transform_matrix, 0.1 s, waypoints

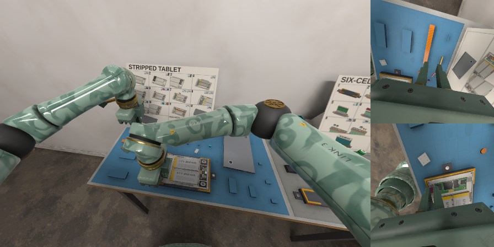R 354 88 861, 0 0 -100, 99 -15 0, 8. L 540 197 910, 0 0 -100, 99 -15 0, 20. Base. Head 0 45. Camera 184 0 1290, 71 0 -71, 0 -100 0
right matrix: 0.150 0.989 0.004 0.354 0.989 -0.150 -0.001 0.088 -0.001 0.004 -1.000 0.861; gripper: 0.008
left matrix: 0.151 0.989 -0.001 0.540 0.989 -0.151 -0.004 0.197 -0.005 0.000 -1.000 0.910; gripper: 0.020
base: 0.000 0.000 0.000
head: -0.002 0.785

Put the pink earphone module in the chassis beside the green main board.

right matrix: 0.135 0.991 0.005 0.354 0.991 -0.135 0.001 0.088 0.002 0.005 -1.000 0.857; gripper: 0.006
left matrix: 0.140 0.990 -0.008 0.539 0.990 -0.140 -0.003 0.197 -0.004 -0.007 -1.000 0.910
head: -0.004 0.785
